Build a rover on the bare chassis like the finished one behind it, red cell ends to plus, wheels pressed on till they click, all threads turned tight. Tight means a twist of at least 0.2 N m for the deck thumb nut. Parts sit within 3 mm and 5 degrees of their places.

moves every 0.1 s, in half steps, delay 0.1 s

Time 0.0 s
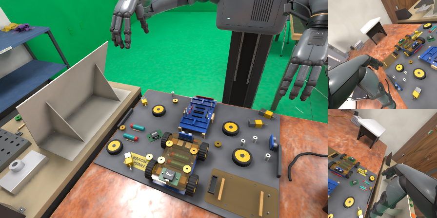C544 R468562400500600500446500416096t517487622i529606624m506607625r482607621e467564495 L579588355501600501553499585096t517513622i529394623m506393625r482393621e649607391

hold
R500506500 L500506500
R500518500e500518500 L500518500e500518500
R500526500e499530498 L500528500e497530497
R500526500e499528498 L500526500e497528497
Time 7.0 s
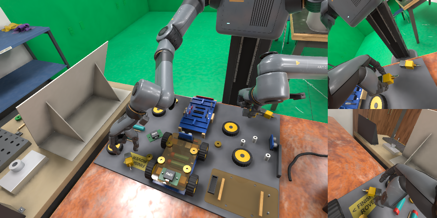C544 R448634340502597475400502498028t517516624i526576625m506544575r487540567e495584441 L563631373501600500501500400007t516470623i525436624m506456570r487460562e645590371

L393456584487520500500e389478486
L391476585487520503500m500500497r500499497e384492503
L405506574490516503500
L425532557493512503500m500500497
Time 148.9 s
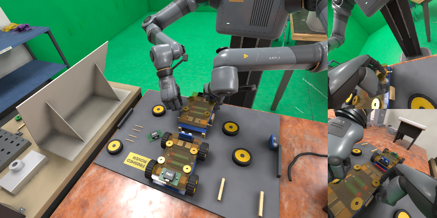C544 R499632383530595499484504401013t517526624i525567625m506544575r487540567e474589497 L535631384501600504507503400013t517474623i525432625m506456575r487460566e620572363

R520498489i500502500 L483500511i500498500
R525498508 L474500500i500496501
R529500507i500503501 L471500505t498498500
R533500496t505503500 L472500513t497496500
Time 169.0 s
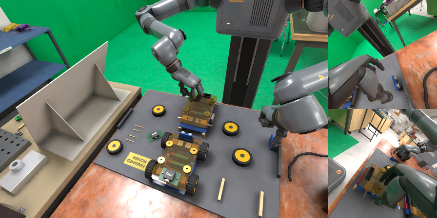C544 R511628396500600500588500453043t517517624i526576625m506576624r487540567e468575491 L574630344501600503484503401045t517496623i527412625m506456575r487460566e639566362

R501492502502406499500
R501492502501408502500
R500490500501416502500
R500492500503430500500
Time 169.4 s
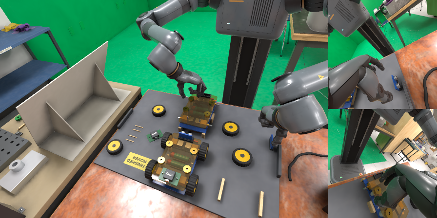C544 R512626396500600499598500519043t517517624i526576625m506576624r487540567e471577474 L574630344501600503484503401045t517496623i527412625m506456575r487460566e639566362

R500494500501450502500
R500496500501470502500
R498498501501486502500
hold
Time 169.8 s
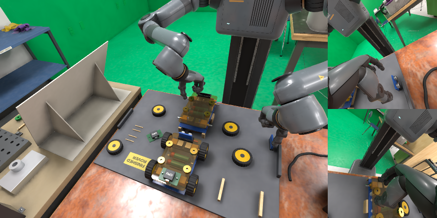C544 R512624396500600500583500555043t517517624i526576625m506576624r487540567e475577464 L574630344501600503484503401045t517496623i527412625m506456575r487460566e639566362

hold
hold
R501508502t500505500i500495500m500495500
R501516502
R503524500
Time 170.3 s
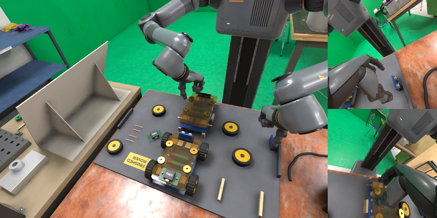C544 R511625396500600500582500557042t517518624i526575625m506575624r487540567e475577464 L574630344501600503484503401045t517496623i527412625m506456575r487460566e639566362

R502528499t500504500i500495500m500495500
R500526500t500504500m500495500
R500518500t500504500i500496500
Rt500504500i500495500m500495500
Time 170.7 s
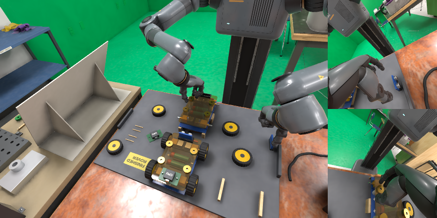C544 R512630396500600501582500557030t517523624i526569625m506569624r487540567e476579464 L574630344501600503484503401045t517496623i527412625m506456575r487460566e639566362

Rt500504500m500495500
Rt500504500i500495500m500495500
Rt500505500i500498500m500495500
R498500501t500505500i500501500m500501500
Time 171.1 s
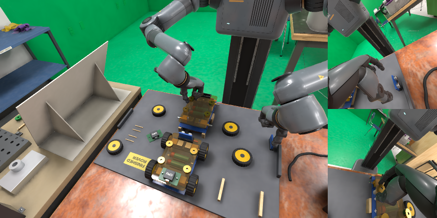C544 R512631396500600500582500557021t517528624i525565625m506564625r487540567e476580464 L574630344501600503484503401045t517496623i527412625m506456575r487460566e639566362

Rt501507498i500496499m500497498
Rt502520493i499489496m500490495r500500498
Rt504531487i499482494m500483493r500500497
R501498502500502500500t504533485i499482493m500482492
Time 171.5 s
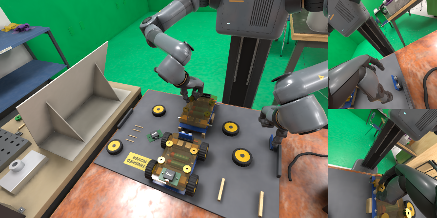C544 R512632396500600500582500557017t517531623i525564625m506563624r487540566e476580464 L574630344501600503484503401045t517496623i527412625m506456575r487460566e639566362

R501498502500514500500i498482493r500500497
R500498500500528500500r500500497
R501498502500540500500
R501498502500550500500r500500497
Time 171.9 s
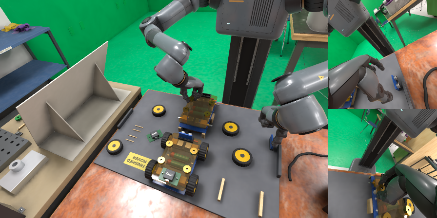C544 R512632396500600501588500548014t516532623i525563624m506561624r487540562e475580466 L574630344501600503484503401045t517496623i527412625m506456575r487460566e639566362

R500498500499556498500e483496549
R502498499499556498500t509532485i499484494r500500497
R502498499498552501500
R500498497498546501500t514533486m500482492r500501498
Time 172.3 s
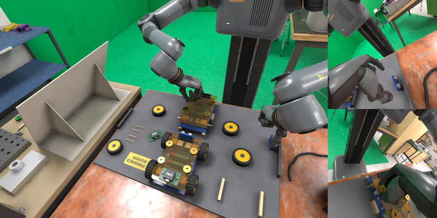C544 R512632397500600501599499511013t509532622i525561624m506562624r487540559e472580476 L573630344501600503484503401045t517496623i527412625m506456575r487460566e639566362

R499498496500536500500
R499498498500524500500t516533485r500501499
R500498503500516500500i499484494m500486493r500501499
R499498506500516500500i498481493m500491495r500501499
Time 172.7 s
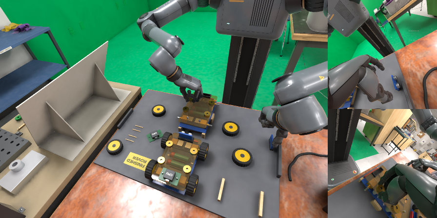C544 R512632396500600501599500485011t512532623i525563624m506557623r487541557e471580482 L574630343501600503484503401045t517496623i527412625m506456575r487460566e639566362

R502498506500516500500
R501498507500518500500 L500498503
R501500507500528500500
R501498502500500500500t515532485r500501500 L501498502
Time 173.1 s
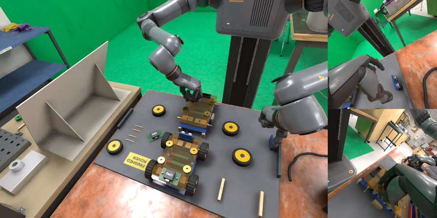C544 R512631396501600500596499473011t511533622i525563625m506557623r487542557e470580485 L574630343502600503484503401045t517496623i527412625m506456575r487460566e639566362

hold
hold
Rt515532485i498479492
hold
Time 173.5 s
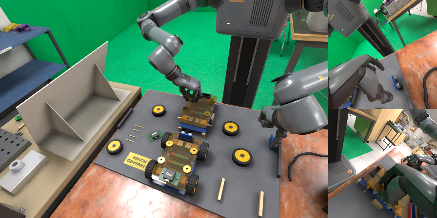C544 R511631396501600501596499474011t513533622i525564625m506556622r486543556e470580485 L573630343501600503484503401045t517496623i527412625m506456575r487460566e639566362

hold
Rt515531486i498480492m500492496
Rt508516495i499490497m500496498
R503500503t499500500i500499500m500501500
Rt500499500i500501500
R501500504t500499500i500502500m500502500
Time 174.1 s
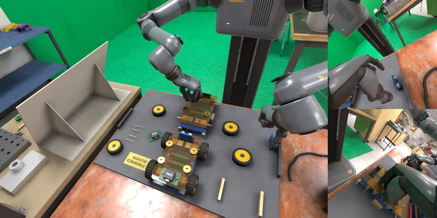C544 R512631396501600500596499473014t512531623i525564625m506557623r486543557e470580485 L574630343501600503484503401045t517496623i527412625m506456575r487460566e639566362

Rt501499500i500502500m500502500 L501500502
Rt501498500i500503500m500504500
R504488502500494500500t503491500i501508500m500512501r500498504
R510474500500488500500t505485500i501511500m500520501r500497506
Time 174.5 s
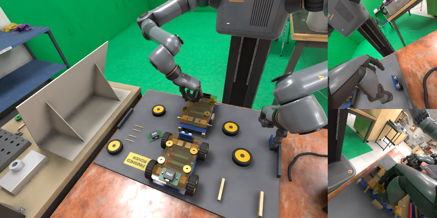C544 R512631396501600500596499473020t512528623i525568625m506561623r486543557e470580485 L574630344501600503484503401045t517496623i527412625m506456575r487460566e639566362

R525468490500468500500t506486500i501508500m500517501r500498507
R542468482501446502500t503494501i500503500m500508501r500500506
R554472475501428502500m500500501r500500504
R558476474501420502500t499502501r500500503
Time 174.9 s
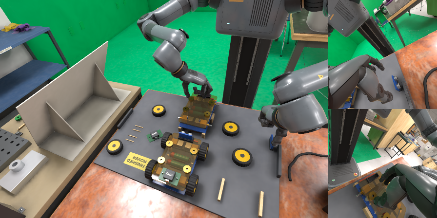C544 R518625393500600500600500503046t518515623i526576625m506578624r487541565e472579476 L574630344501600503484503401045t517496623i527412625m506456575r487460566e639566362

R558484474500424500500t499502500
R554494477500436500500
R537508486498460501500
R518516493498482501500 L498498501
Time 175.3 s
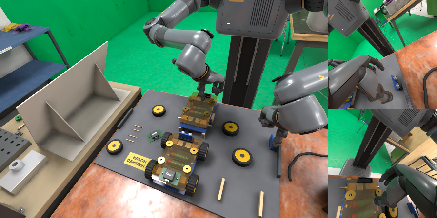C544 R530622388500600501585499553043t517517624i526576625m506576625r487540567e480579455 L574630344501600503484503401045t517496623i527412625m506456575r487460566e639566362

R504512499500494500500
R503504500
L500500500
R500500500
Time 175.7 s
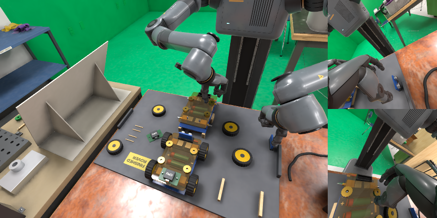C544 R532624388500600500582500557043t517517624i526576625m506576625r487540567e483579451 L573630344501600503484503401045t517496623i527412625m506456575r487460566e639566362

Rt500503500i500496500m500497500
R497508500t500505500i499494500m500495500
R499516498i499494500m500495500
R502524499t500505500i499493500m500495500
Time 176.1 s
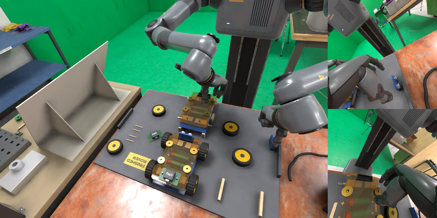C544 R531626388500600501582500557036t517520624i526572625m506573625r487540567e483580452 L574630344501600503484503401045t517496623i527412625m506456575r487460566e639566362

R502528499t500504500i499493500m500495500
R502524499t500504500i499493500m500495500e502502499
R502516499t500505500i499493500m500495500
R500508500t500505500i499493500m500495500
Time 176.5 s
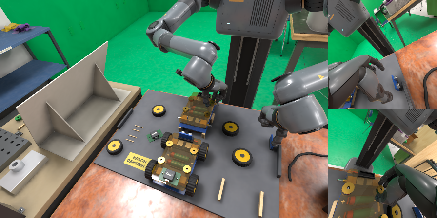C544 R532631387500600501582500557025t517525624i525564625m506567625r487540567e484581451 L574630344501600503484503401045t517496623i527412625m506456575r487460566e639566362

Rt500505500i500498499m500495500
Rt500501500m500495500
Rm500494500
Rt501508498i499493498m500497498
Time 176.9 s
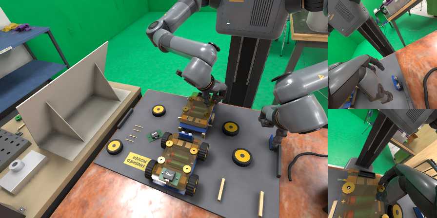C544 R532631387500600500582500557019t517528624i525563625m506562625r487540567e484581451 L574630344501600503484503401045t517496623i527412625m506456575r487460566e639566362

Rt502521494i499487497m500492496r500500498
Rt504532488i498481494m500487493r500500497
Rt503527490i499484495m500489495
Rt503525491r500500497
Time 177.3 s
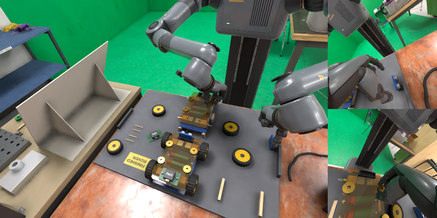C544 R532632387500600500583500557015t516530624i525562625m506561624r487540565e484581451 L574630344501600503484503401045t517496623i527412625m506456575r487460566e639566362

R500498500r500500497
hold
R502498499r500500497
hold
hold
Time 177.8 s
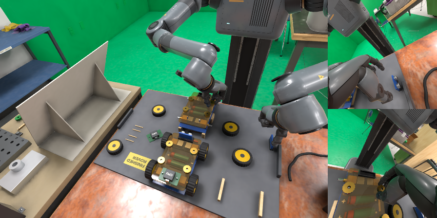C544 R532631387500600501583500557015t516530624i525562625m506561624r487540560e484581451 L574630344501600503484503401045t517496623i527412625m506456575r487460566e639566362

R502498499500506500500t504530488i499482493m500487494r500501497
R502498499500520500500t504527490i499483494m500488495
R500498500500534500500t505530488i499482493m500487494
R500498500498546501500t505533486i498480492m500485493r500501499
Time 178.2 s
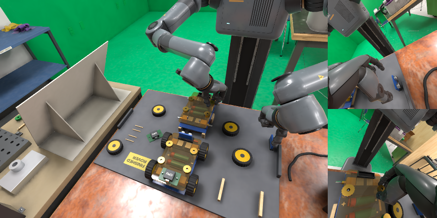C544 R532631387500600501588500548015t516530624i525562625m506561625r487541557e483582453 L573630344501600503484503401045t517496623i527412625m506456575r487460566e639566362

R500498500498554501500t504527490i499483494m500488494
R500498500499556498500t504525491i499484494m500489495r500501499
R500498500499554498500
R500498500500550500500
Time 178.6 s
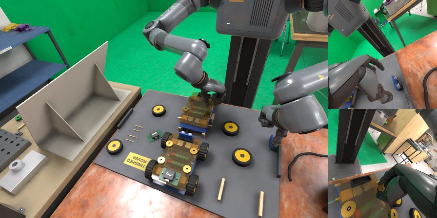C544 R532631387500600501599500511015t516530624i525562625m506561625r486542556e479584461 L574630344501600503484503401045t517496623i527412625m506456575r487460566e639566362

R500498500500548500500
R498498501500546500500e483496539
R498498501498544501500
R500498500498544501500t504527490m500488494
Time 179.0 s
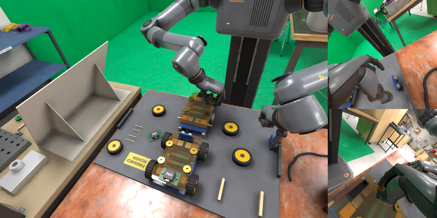C544 R532631387500600501597500476015t516530624i525562625m506561625r486543556e475585470 L574630344501600503484503401045t517496623i527412625m506456575r487460566e639566362

R500498500499546498500
R500498500499546498500t505530488i499482493m500487493
R500498500500544500500t507533485i498480492m500485492
R500498500500544500500t507535484m500484491
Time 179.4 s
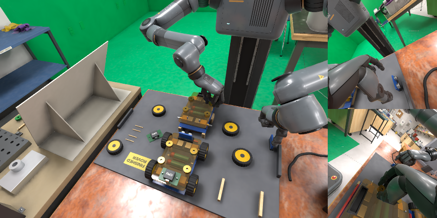C544 R532632388500600500584500445015t514530623i525561625m506561625r486543556e473585478 L574630344501600503484503401045t517496623i527412625m506456575r487460566e639566362

R500498500500546500500
R500498500498546501500t508534485m500484492
R500498500498546501500
R499498498500546500500
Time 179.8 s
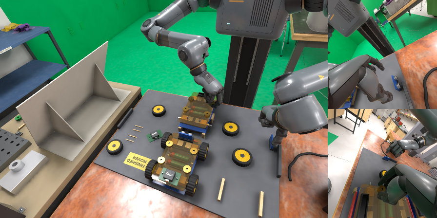C544 R532632388500600500561500421014t513531623i525561625m506561624r486543556e474588483 L574630344501600503484503401045t517496623i527412625m506456575r487460566e639566362

R499498498500548500500t511534485
R500498500500548500500
R501498502500546500500
R501498502500546500500t513534485
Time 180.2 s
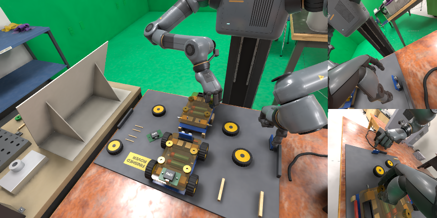C544 R532632387500600500531500405014t512531623i525561625m506561624r486543556e476594486 L574630344501600503484503401045t517496623i527412625m506456575r487460566e639566362

R501498502501540502500
R503498503501528502500
R504498502500518500500t513534484i498478491m500488494
R506498501500516500500
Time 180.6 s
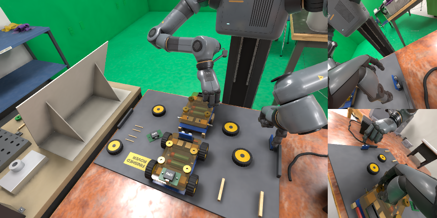C544 R532632387500600501507501400013t512531623i525562625m506558623r486543556e480599485 L573630344502600503484503401045t517496623i527412625m506456575r487460566e639566361

R506498501500516500500
R506498501500514500500t514535484m500489494 L503500500
R506498501501514502500
R506498501501516502500
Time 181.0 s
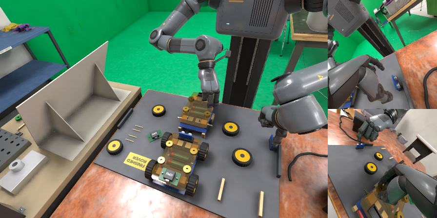C544 R532632387500600500496500400013t512531623i525562625m506558623r486543556e482601485 L573630344502600503484503401045t517496623i527412625m506456575r487460566e639566362

R501500502500498500500t515535484
hold
hold
Rt515535483i498477490m500490495
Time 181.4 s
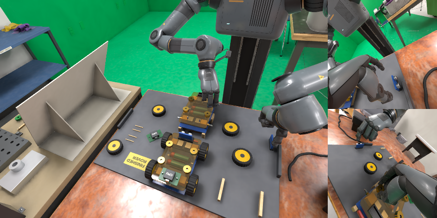C544 R531632387500600500496500400013t514531623i525562625m506557623r486543556e482601485 L574630344501600503484503401045t517496623i527412625m506456575r487460566e639566362

hold
Rt513531487i498480492m500492496
Rt505513497i499491498m500497499
R504500499t499499500i500499500m500501500
Rt499499500i500501500m500501500
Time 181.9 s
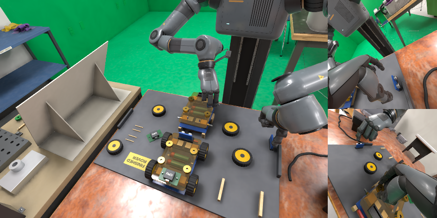C544 R531632387500600500496500400013t514531623i525563626m506557623r486543556e482601485 L574630344501600503484503401045t517496623i527412625m506456575r487460566e639566362

Rt500499500i500501500m500502500
R503502500t501499500i500502500m500502500
R503500500t502496499i500504499m500505500r500500501
R503486500t503491500i501510499m500513501r500499505
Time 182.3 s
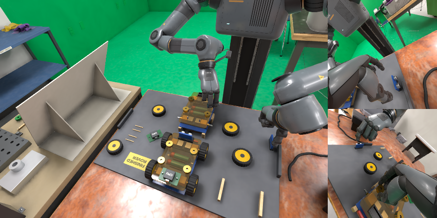C544 R532632387500600500495500400018t512528623i525565626m506559623r486543556e482602484 L574630344501600503484503401045t517496623i527412625m506456575r487460566e639566362

R503470500500498500500t504486500i501513499m500520501r500497506
R495462491500476500500t503491501i501509500m500516501r500498507
R488464479503446500500t501496500i500503500m500506501r500499505
R485474471503420500500t500501500r500500504
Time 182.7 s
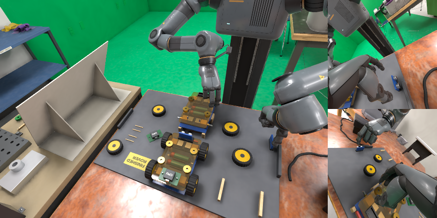C544 R532627386500600500503500400044t516516624i526577625m506577624r487540562e480599483 L574630344501600503484503401045t517496623i527412625m506456575r487460566e639566362

R482484465502402499500
R481488464500396497500r500500502
R481490464499394498500
R484494464499402498500
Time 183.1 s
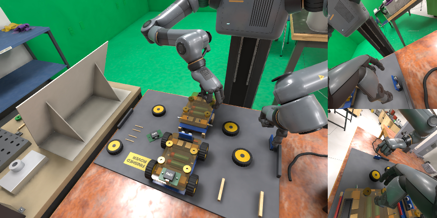C544 R528623380500600501564501423043t517517624i526576625m506577625r487540566e474586476 L574630344501600503484503401045t517496623i527412625m506456575r487460566e639566362

R487500467500416497500
R491510476502440499500
R493516485500464500500
R497512493498484501500
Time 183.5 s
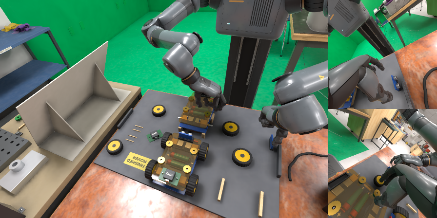C544 R525623373501600501597500474043t517517624i526576625m506577625r487540567e478581460 L574630343501600503484503401045t517496623i527412625m506456575r487460566e639566362

hold
hold
R501500502500500500500
Rt500502500i500498500m500498500
R498506501t500505500i499494500m500495500
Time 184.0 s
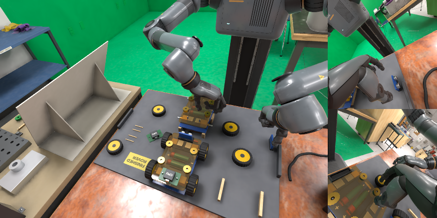C544 R525624372500600500598500481043t517517624i526576625m506577625r487540567e480582458 L574630344501600503484503401045t517496623i527412625m506456575r487460566e639566362

R498514501m500495500
R500524500t500504500i499494500m500495500
R500530500t500504500i499494500m500495500
R500526500t500504500i499494500m500495500
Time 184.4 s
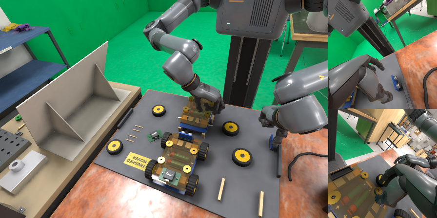C544 R525627372500600501598500481033t517522624i526570625m506572625r487540567e480583458 L574630344501600503484503401045t517496623i527412625m506456575r487460566e639566362

R500518500t500504500i499494500m500494500
R500508500t500504500i499494500m500494500
Rt500504500m500494500
Rt500504500i500499499m500494500
